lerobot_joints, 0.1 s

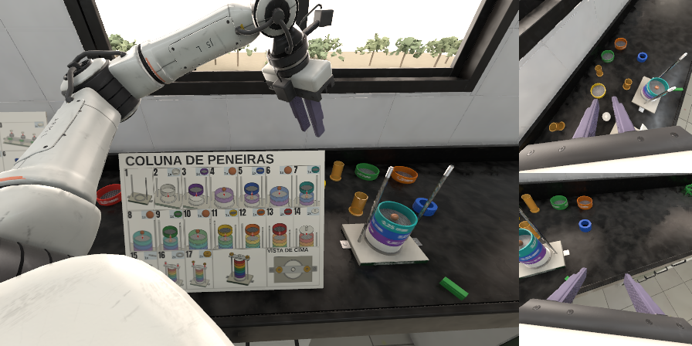R joints 106 50 -106 100 -103 53 37, 621 -203 1028, 58 21 -79, 33 -94 0, 89. L joints 115 57 -87 100 -92 85 37, 560 284 1179, 53 -7 -84, -13 -99 0, 32. Torso joints 380. Base. Head 43 35. Camera 135 60 1366, 60 56 -57, 68 -73 0
{"right_j1.pos": 105.6, "right_j2.pos": 49.9, "right_j3.pos": -105.6, "right_j4.pos": 100.0, "right_j5.pos": -102.6, "right_j6.pos": 52.5, "right_j7.pos": 37.2, "right_grip.pos": 69, "left_j1.pos": 115.1, "left_j2.pos": 57.0, "left_j3.pos": -86.9, "left_j4.pos": 100.0, "left_j5.pos": -91.7, "left_j6.pos": 85.1, "left_j7.pos": 36.6, "left_grip.pos": 25, "t1.pos": 379.6, "forward.pos": 0.0, "left.pos": 0.0, "turn_left.pos": 0.0, "pan.pos": 42.9, "tilt.pos": 34.7}

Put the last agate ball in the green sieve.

{"right_j1.pos": 105.6, "right_j2.pos": 49.9, "right_j3.pos": -105.7, "right_j4.pos": 100.0, "right_j5.pos": -102.7, "right_j6.pos": 52.6, "right_j7.pos": 37.3, "right_grip.pos": 69, "left_j1.pos": 111.7, "left_j2.pos": 66.9, "left_j3.pos": -84.9, "left_j4.pos": 101.4, "left_j5.pos": -87.6, "left_j6.pos": 80.5, "left_j7.pos": 20.1, "left_grip.pos": 25, "t1.pos": 379.6, "forward.pos": 0.0, "left.pos": 0.0, "turn_left.pos": 0.0, "pan.pos": 42.9, "tilt.pos": 34.7}
